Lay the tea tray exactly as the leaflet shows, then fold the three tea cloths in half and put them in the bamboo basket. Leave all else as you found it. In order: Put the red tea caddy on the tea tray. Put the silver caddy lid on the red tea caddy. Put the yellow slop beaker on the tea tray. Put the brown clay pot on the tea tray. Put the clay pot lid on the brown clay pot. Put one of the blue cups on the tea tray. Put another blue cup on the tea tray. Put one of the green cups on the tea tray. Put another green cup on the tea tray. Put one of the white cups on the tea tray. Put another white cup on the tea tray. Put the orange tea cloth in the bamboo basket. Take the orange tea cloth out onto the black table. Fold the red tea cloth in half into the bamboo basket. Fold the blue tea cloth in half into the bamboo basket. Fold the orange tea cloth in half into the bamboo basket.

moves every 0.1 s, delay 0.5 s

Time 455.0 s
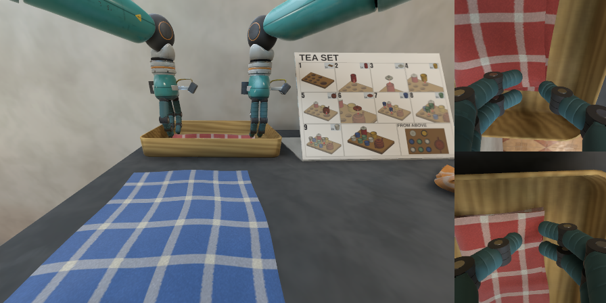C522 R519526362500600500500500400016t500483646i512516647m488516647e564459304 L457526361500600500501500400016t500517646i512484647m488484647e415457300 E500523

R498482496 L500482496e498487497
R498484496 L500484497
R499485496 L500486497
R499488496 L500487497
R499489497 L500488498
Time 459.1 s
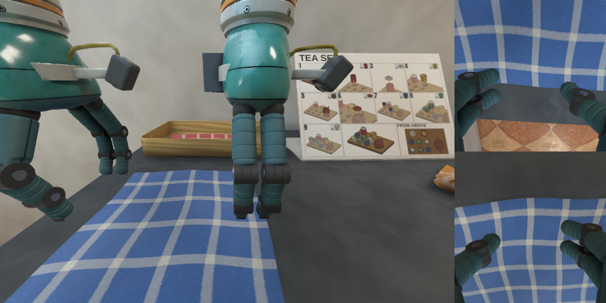C523 R506530287500600498500498400062t500460646i512539647m488539647e577454299 L458530287501600502501502400062t500540646i512461647m488461647e386451279 E500523

L500504500
R500501500
hold
hold
R500502501 L501501500
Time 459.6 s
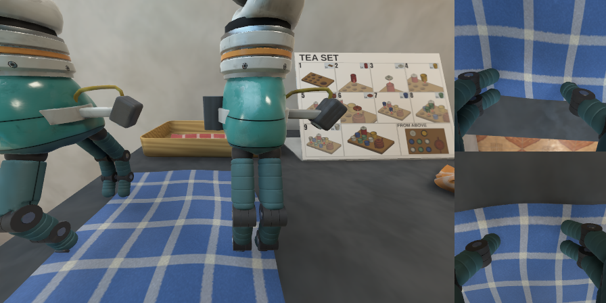C522 R504533288500600498501498400062t500460646i512539647m488539647e574455302 L456533287501600502501502400062t500540646i512461647m488461647e385451282 E500523

R500503501 L501503499
R500504501 L501504498500500501500
R500504501 L501504498
R500504501 L501504498
R500503502500500501500 L501503499
hold
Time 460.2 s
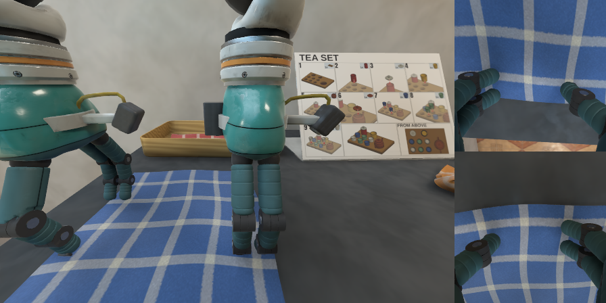C522 R504534289500600498501498400062t500460646i512539647m488539647e574456302 L456534287501600502501502400062t500540646i512461647m488461647e385452282 E500523

R500500500 L500501500
hold
hold
hold
R500501500 L500501500
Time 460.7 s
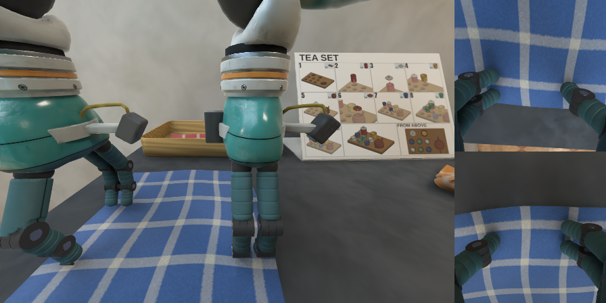C522 R504536289500600498501498400062t500460646i512539647m488539647e575457302 L457536286500600502501502400062t500540646i512461647m488461647e386453283 E500523

R500502500 L500502500
R500503500 L500502500
R500503500 L500502500
R500502500 L500503500
R500503500t500499500 L500503500
L500503500
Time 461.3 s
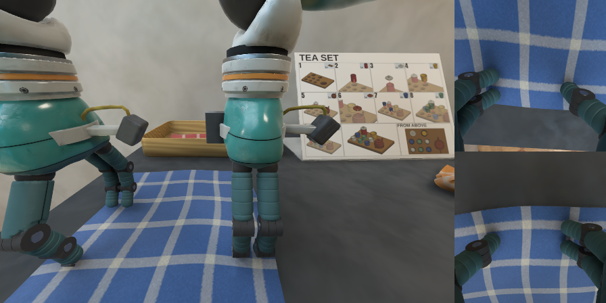C522 R504537289500600498501498400062t500460646i512539647m488539647e575457302 L457537286500600502501502400062t500540646i512461647m488461647e386453283 E500523

R500502500
hold
L499502500501500500500
Rt500498500
Lt500501500
hold
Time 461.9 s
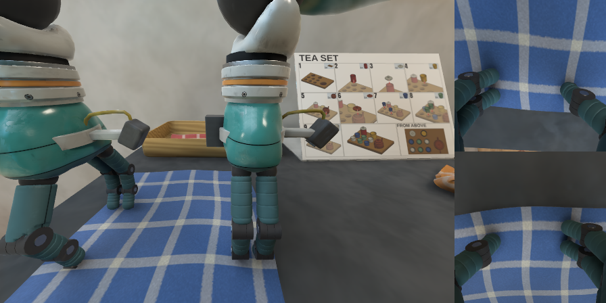C523 R506541288500600499500499400061t500461645i512539647m488539647e577461300 L459541285500600501501501400062t500540645i512461647m488461647e388458282 E500523

R500502500
hold
L500503500
R500502500500500500500 L500503500500500500500
R500503500t500498501
Ri500501500 L499502500500500500500
hold
L500503500
R500502500t500497500
Lt500501501
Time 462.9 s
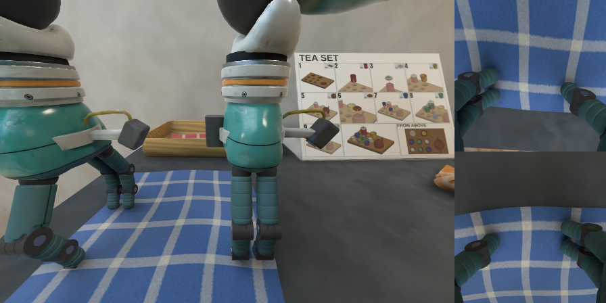C523 R506541287500600499500499400062t500460645i512539646m488539647e576461300 L459541285500600502500502400062t500540645i512461647m488461647e388458282 E500523

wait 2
Rt500508500i500492500m500492500 Lt500492500i500508500m500508500
Rt500502500i500498500m500498500 L499503500500500500500t500498500i500502500m500502500
Rt500507499i500495499m500495499 L499502500t500493499i500505499m500505499
R500503500t500512498i500492499m500493499 Lt500488498i500508499m500509499
Rt500513498i500491499m500492499 Lt500487498i500509499
R500502499t500512498i500491499m500493499 L500502500t500488498i500508499m500509499
Rt500510499i500491499m500493499 Lt500491499i500508499m500510499
Rt500508499i500490499m500493499 L500502499t500493499i500508499m500511499
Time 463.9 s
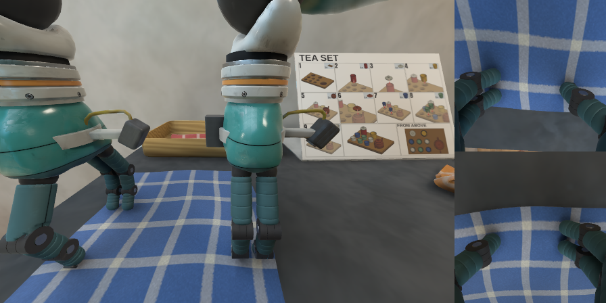C523 R506541288500600499500499400058t500461646i512536646m488536647e576461300 L459541285500600501500501400059t500539646i512463647m488463647e388458282 E500523

Rt500507499i500491499m500494499 Lt500494499i500507499m500510499
Ri500493500m500495500
Rt500502500 Lt500498500i500503500m500504500
Rt500499501i500497500m500499501 L499502500t500500501i500501501m500501501
Rt500498502i500498501m500501501 Li500499501
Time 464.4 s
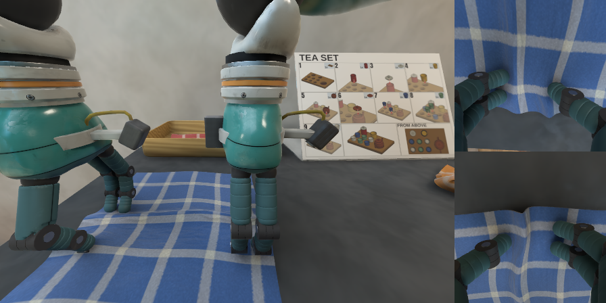C522 R504537289500600499501499400036t500474643i512529645m488526645e574458302 L457538287500600502501502400035t500524644i512473645m488471646e386454284 E500523

Lt500501501i500499501m500499501
hold
Lt500501501
R500502501499500500500t500498501 L500503500
R500502502497500500500
R499502502497500500500 L501502500t500502501
R499503501498500500500 Li500499501
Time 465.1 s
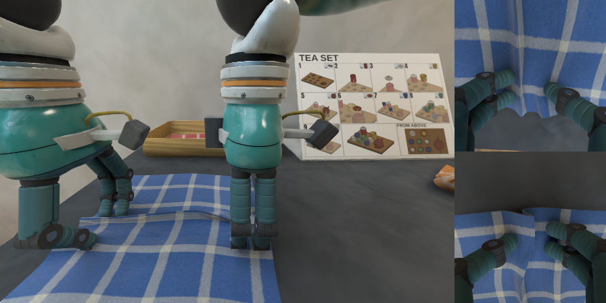C523 R506541287500600498500498400027t500479644i512524646m488522646e576462300 L459541285500600502500502400027t500522644i512477646m488478646e388458282 E500523

hold
R499502500
L500503500
hold
hold
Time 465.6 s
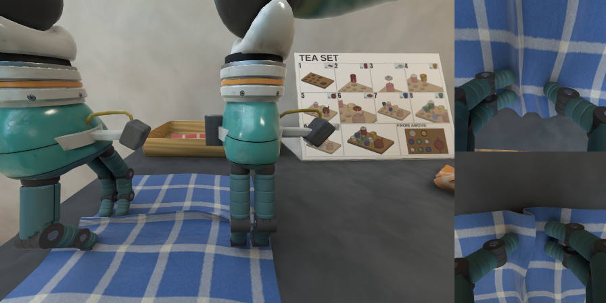C523 R506541288500600495500495400025t500480644i512522646m488522646e577462300 L459541285500600501500501400028t500522644i512477646m488478646e388458283 E500523

Rt500499501i500498500m500498500 Lt500499500i500501500m500501500
Rt500503500i500495499m500495499 Lt500495499i500504499m500503499
Rt500507498i500492498m500493498 L500502500t500491498i500507499m500506499
Rt500508498i500492498m500493498 Li500507498
Rm500495499 Lt500492498i500507499m500506499
Rt500503500 L500502498t500495499i500506499m500506499
Rt500500501i500500501m500500501 Lt500498500i500503500m500504500
R500501499t500498501i500501501 Lt500500501i500502500m500502500
R500502499t500498501i500502501m500502501 L500503499t500502502i500501501m500501501
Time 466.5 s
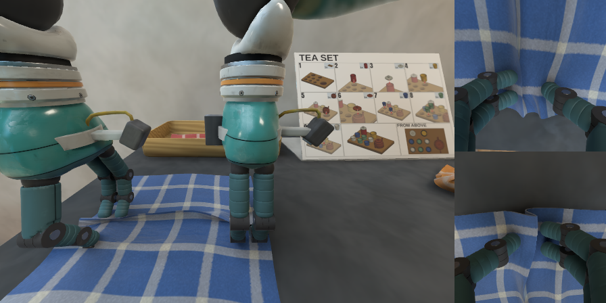C522 R503538290500600495501495400015t500484643i512515645m488516644e574459302 L457538287500600502501502400018t500516643i512481645m488482645e386454284 E500523

Rt500498502m500501501 Lt500503502i500500501m500500501
Rt500497502i500502501m500501501
Rm500501501
hold
R500500500500500500500 Lt500502501m500499501
Lt500503501
Li500499501
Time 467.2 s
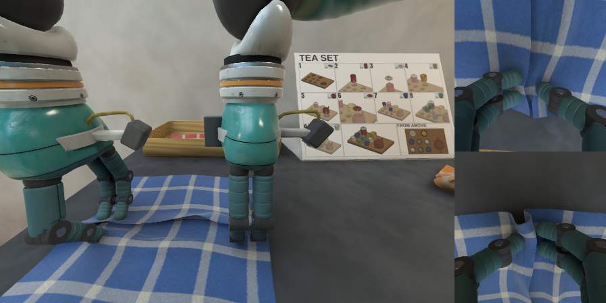C523 R505541288500600495500495400013t500486644i512515646m488516646e576462300 L459541285500600502501502400013t500515644i512484646m488484646e389458283 E500523

R500499500499500500500
R500498500
Rt500498501
hold
Rt500496500i500505500m500504500
Rt500496500
hold
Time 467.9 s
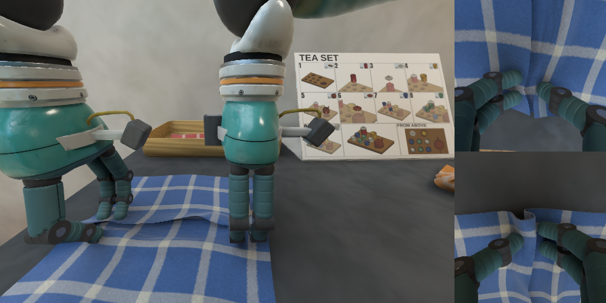C522 R503537289500600494501494400015t500484645i512515646m488516646e574458302 L457538287500600502501502400014t500515644i512484646m488485646e386454284 E500523

hold
hold
L500500500500500500500
hold
hold
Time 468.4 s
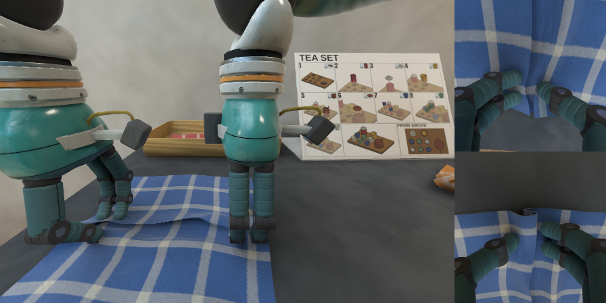C522 R503537289500600494501494400024t500479645i512520646m488520646e574458302 L457538287500600502501502400014t500515644i512484646m488485646e386454284 E500523

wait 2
R500500498t500491500i500509500m500509500
R500500496501500500500m500510500
R499499495502500500500t500492500
R499499495502500500500
R499499495
R500500495501500500500
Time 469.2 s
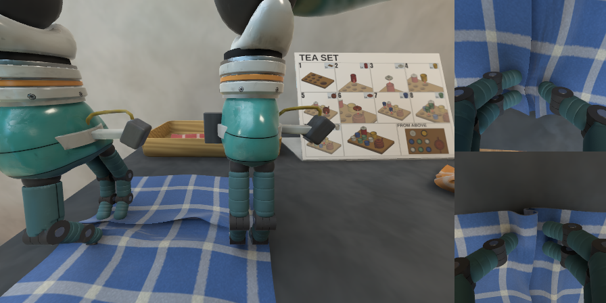C522 R503537289500600494501494400027t500477645i512522646m488521646e574458302 L457537287500600502501502400016t500517645i512484646m488484646e386454284 E500523

R500500496502500500500
R500500496
hold
hold
hold
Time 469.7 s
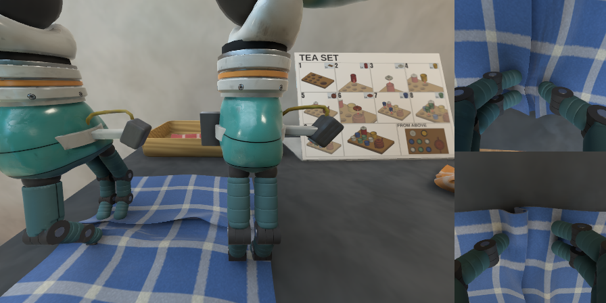C522 R503536286500600497501497400043t500470645i512529646m488530646e573458302 L457537287500600502501502400016t500517645i512484646m488484646e386454284 E500523

R499500501
R499501502
hold
R500502501501500500500
hold
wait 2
